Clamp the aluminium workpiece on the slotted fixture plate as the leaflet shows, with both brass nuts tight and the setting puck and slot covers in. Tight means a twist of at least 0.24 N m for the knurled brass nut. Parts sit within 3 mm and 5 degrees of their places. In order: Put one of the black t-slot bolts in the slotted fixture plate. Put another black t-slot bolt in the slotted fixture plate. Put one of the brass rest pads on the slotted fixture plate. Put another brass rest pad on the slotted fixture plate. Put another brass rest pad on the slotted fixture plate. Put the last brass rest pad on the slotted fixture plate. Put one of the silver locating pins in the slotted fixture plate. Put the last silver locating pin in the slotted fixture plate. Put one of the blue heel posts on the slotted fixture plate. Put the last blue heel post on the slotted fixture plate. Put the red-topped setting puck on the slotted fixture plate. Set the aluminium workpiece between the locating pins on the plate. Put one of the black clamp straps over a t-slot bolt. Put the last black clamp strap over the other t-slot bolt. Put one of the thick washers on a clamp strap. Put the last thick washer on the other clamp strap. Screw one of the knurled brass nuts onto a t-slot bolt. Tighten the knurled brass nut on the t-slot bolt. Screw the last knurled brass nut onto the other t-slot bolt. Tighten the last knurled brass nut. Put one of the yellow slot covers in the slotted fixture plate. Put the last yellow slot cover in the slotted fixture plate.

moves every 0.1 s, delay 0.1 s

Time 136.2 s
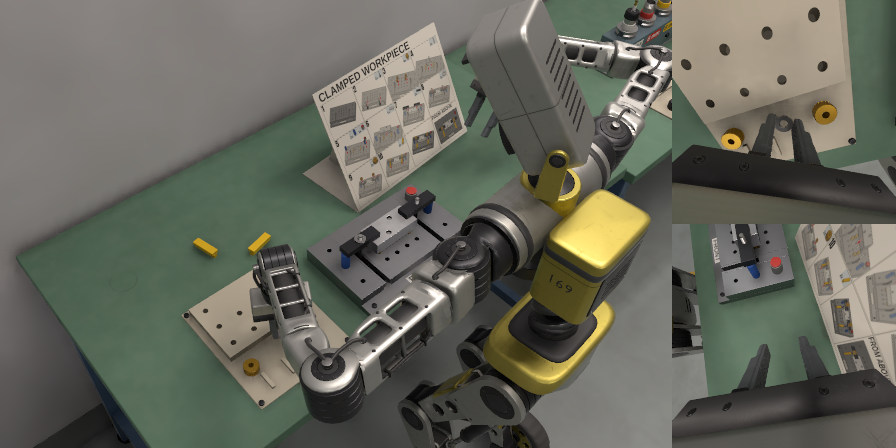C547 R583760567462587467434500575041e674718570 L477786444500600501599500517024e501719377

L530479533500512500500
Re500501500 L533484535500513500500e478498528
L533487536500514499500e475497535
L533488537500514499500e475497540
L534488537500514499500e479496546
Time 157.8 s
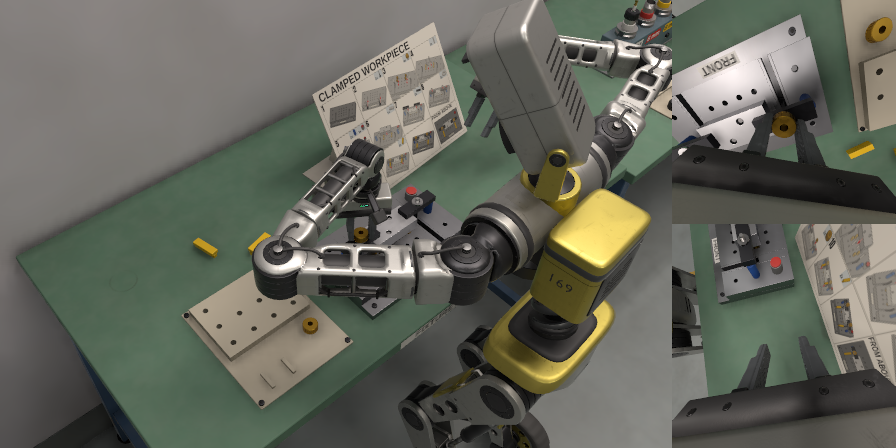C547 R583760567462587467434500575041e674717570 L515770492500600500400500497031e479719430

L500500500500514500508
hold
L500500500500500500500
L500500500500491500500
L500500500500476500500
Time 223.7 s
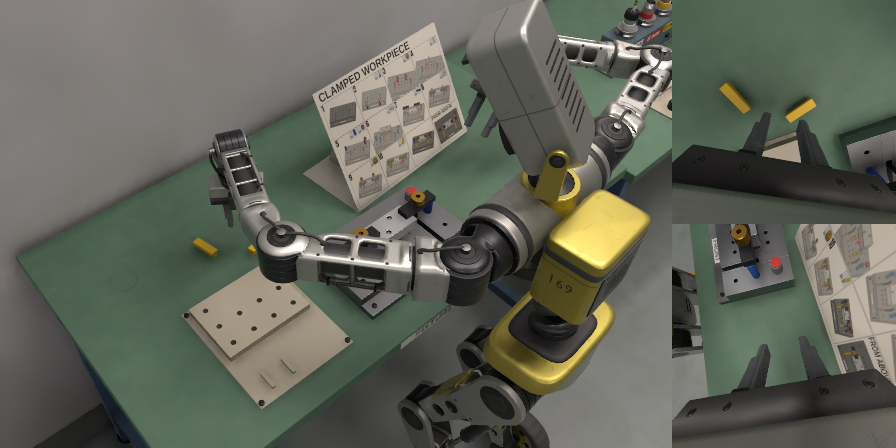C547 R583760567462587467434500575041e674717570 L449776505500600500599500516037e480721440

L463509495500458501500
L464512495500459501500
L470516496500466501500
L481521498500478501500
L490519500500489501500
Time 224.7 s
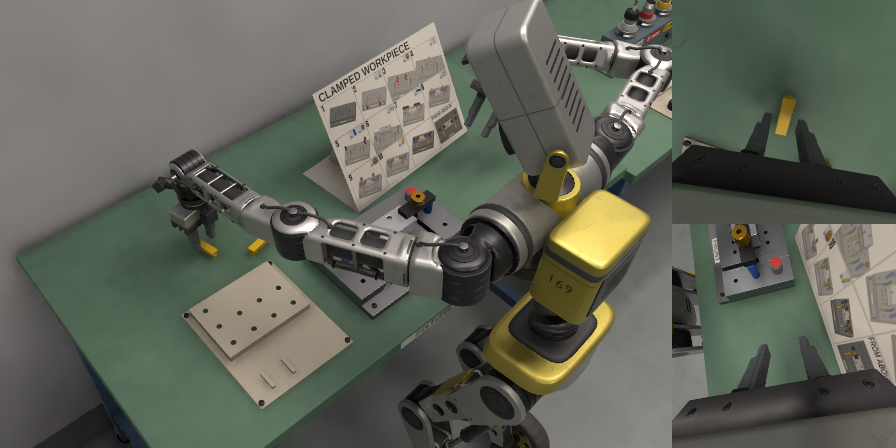C547 R583760567462587467434500575041e674717570 L429787502500600500559500581034e484726457

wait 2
L500504500
L501508500
L501510501
L500511500500500500493
L500508501
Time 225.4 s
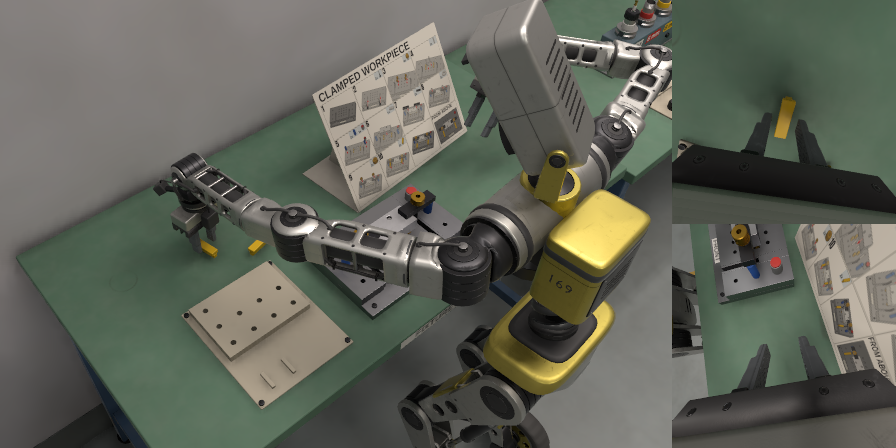C547 R583760567462587467434500575041e674717570 L429790502500600500559500581034e485728457

L500503500
hold
hold
hold
L500500500500500500473
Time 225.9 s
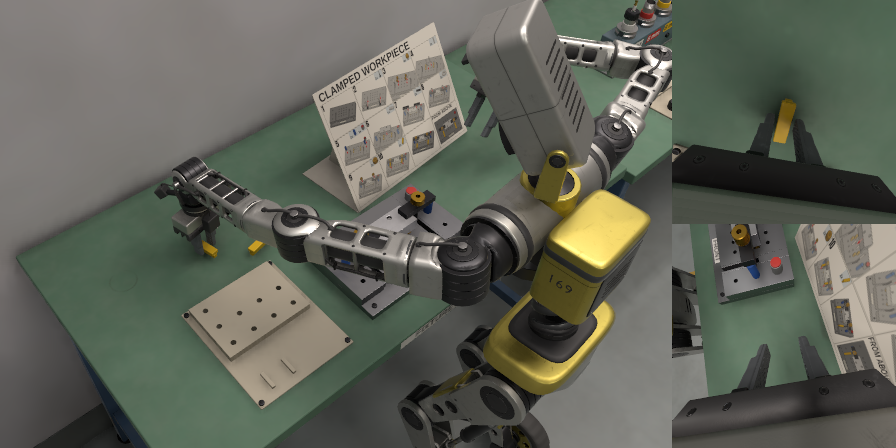C547 R583760567462587467434500575041e674717570 L429792502500600500559500581027e485729457

hold
hold
hold
L501495500
L503487499
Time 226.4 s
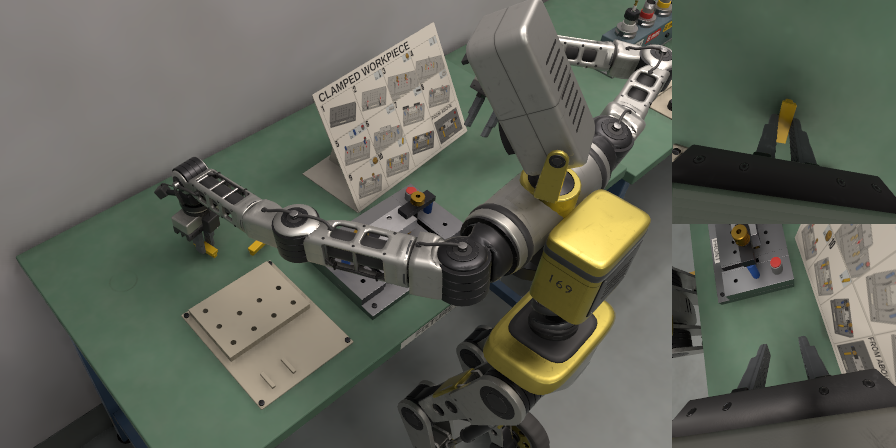C547 R583760567462587467434500575041e674717570 L429792502500600500559500581017e485729457

L509481498500501500500e491488477
L519480496
L527481494500502499500
L534481492500502499500
L542482490500503499500
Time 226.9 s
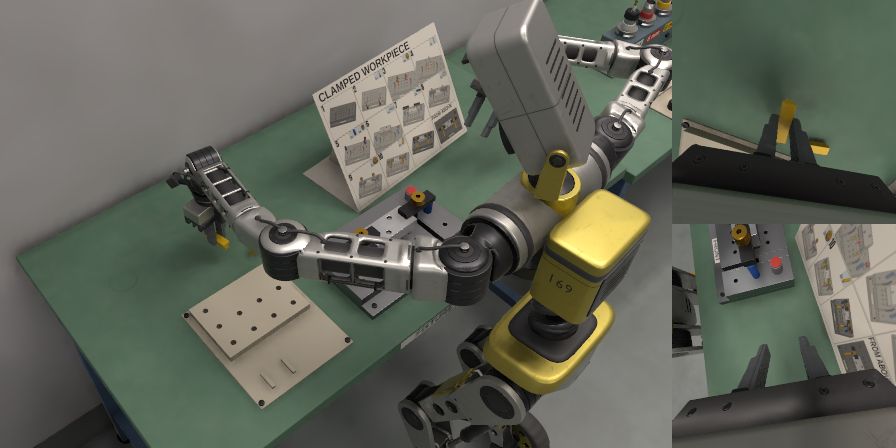C547 R583760567462587467434500575041e674717570 L438781500499600500561500579017e480724443

L547482489500503499500
L549483489500503499500e498491471
L549484490500503499500
L549484490500504499500
L549483489500504499500
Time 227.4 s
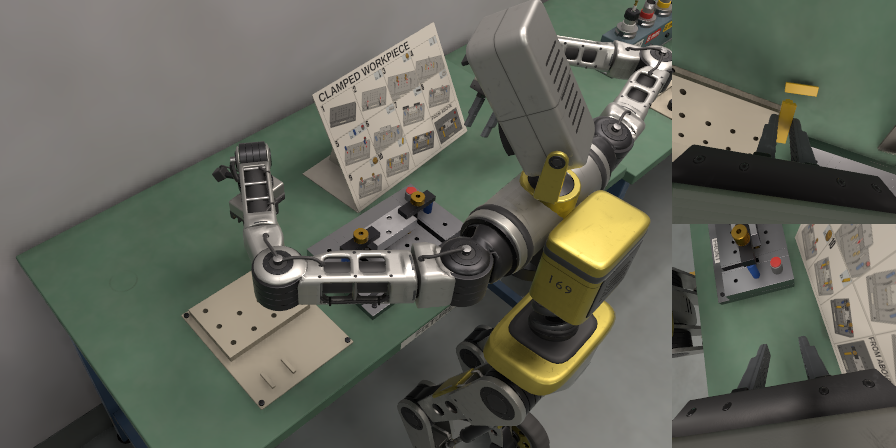C547 R583760567462586467434500575041e674718570 L465772495499600500565500576017e479720425

L549483489500503499500
L549483490499503499500
L549484490499503499500
L549484490500504499500e501490499
L549483489500504499500
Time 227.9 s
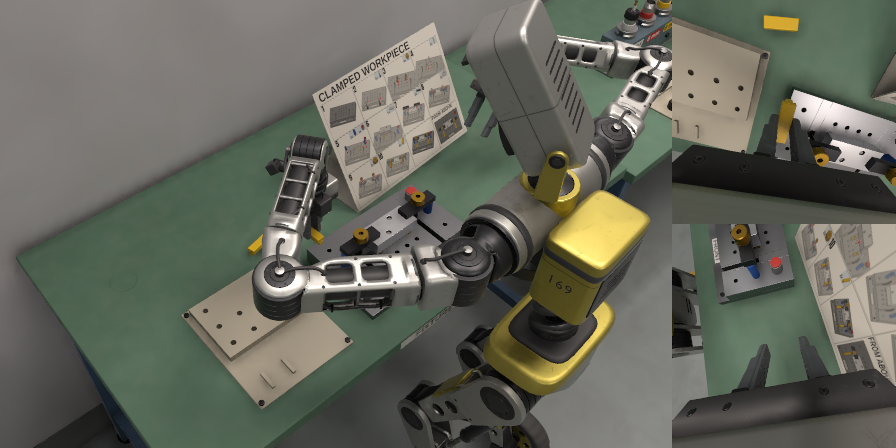C547 R583760567462587467434500575041e674718570 L492763489499600500570500571017e480717418

L549484490500503499500
L549487490500503499500
L547499491500503499500
L542516492500503499500
L529533495
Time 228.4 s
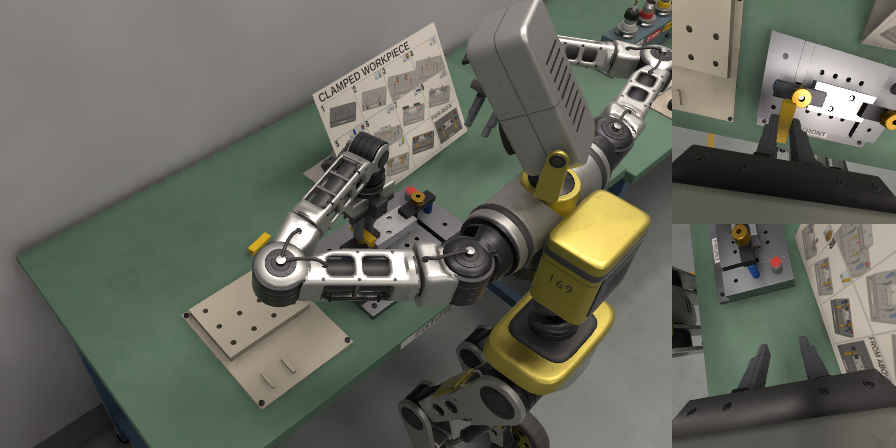C547 R583760567462587467434500575041e674717570 L518759483499600500574500567017e480713421

L514545497500501499500
L505544499500501500500
L502534500
L501521500
L500510500
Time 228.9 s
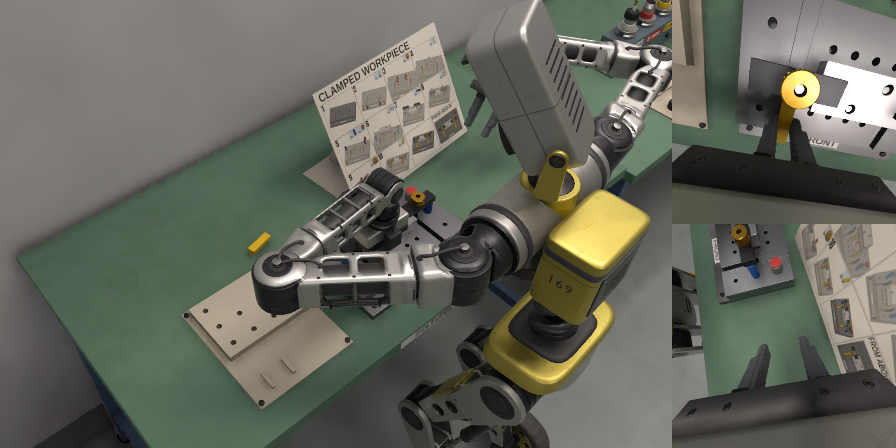C547 R583760567462587467434500575041e674717570 L524780482500600500575500566017e479723425

hold
hold
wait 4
L500502500
L500504500500499500500
L500505500
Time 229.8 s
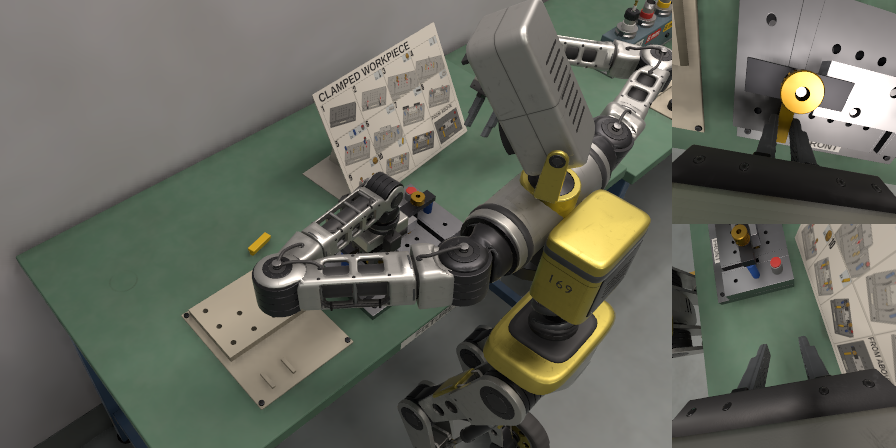C547 R583760567462587467434500575041e674717570 L524781482500600500575500566017e479725425

L500505500e500500500
L500505500e500500500
L500505501e500500501
L500505500
L500504500
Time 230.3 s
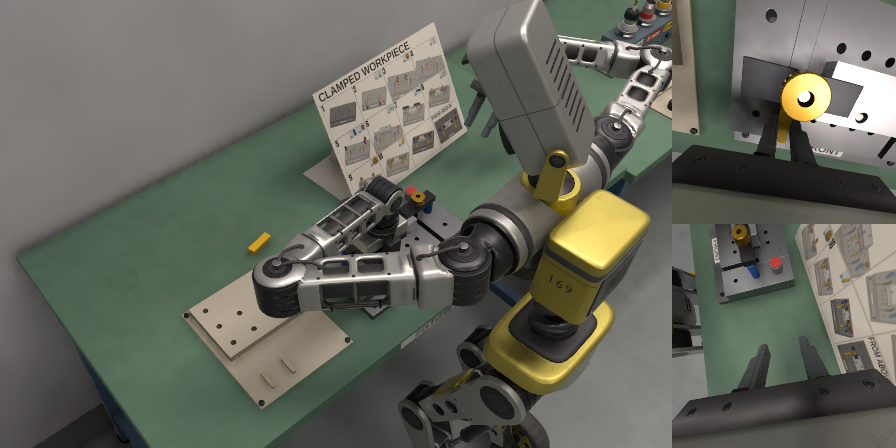C547 R583760567462587467434500575041e674717570 L524784482500600500575500566017e479725425

hold
L500501500
hold
hold
L500501500500500500513
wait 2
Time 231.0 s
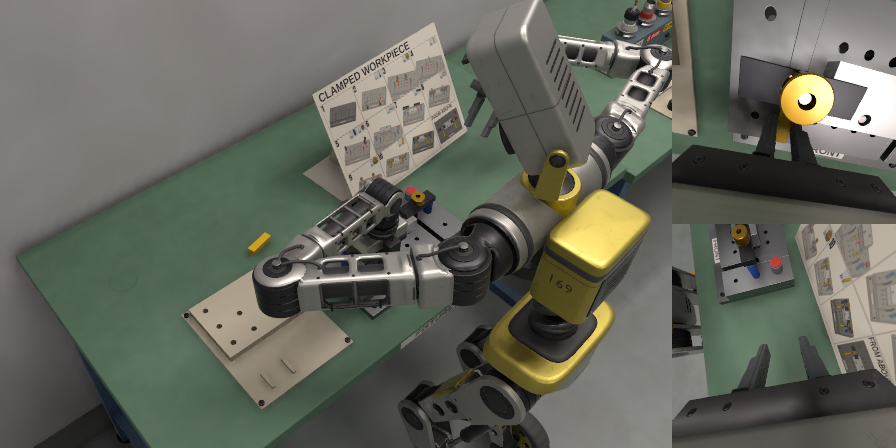C547 R583760567462587467434500575041e674717570 L524785482500600500575500566030e479725425

hold
L500498500
L500491500
L500480500
L499467501500501500500
L494459502500504500500
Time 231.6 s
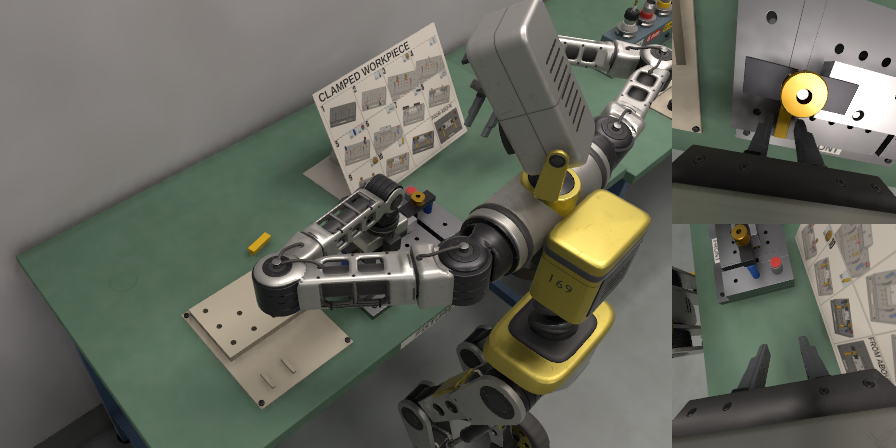C547 R583760567462587467434500575041e674717570 L524781482500600500575500566030e479724425

L483460506500510500500
L472467510500516500500
L463482514499522500500
L456496517499526500500
L453505518500527500500
